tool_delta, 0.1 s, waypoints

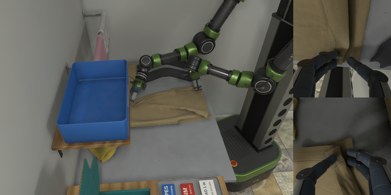R -126 971 999, -44 85 -30, -4 31 95, 21, tips 0 -19 146, 12 18 147, -12 18 147. L 271 972 1123, 26 97 1, -4 0 100, 20, tips 0 19 146, 12 -18 147, -12 -18 146. Base. Camera 1001, -2 68 73, 100 3 0

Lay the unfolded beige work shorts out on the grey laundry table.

R501506498497500498502t500499500i500501500m500501500 L500506501500500500502t500501500i500499500m500499500 B500499500
